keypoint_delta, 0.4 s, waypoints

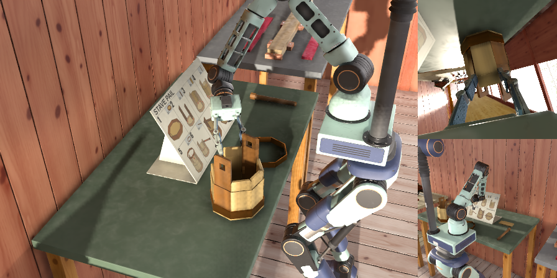R 45 901 1252, 10 41 -91, 99 1 12, 57. Base. Camera 1856, -2 57 82, 100 3 0

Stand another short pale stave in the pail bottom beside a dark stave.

R499506501510500501492500499 B500500500
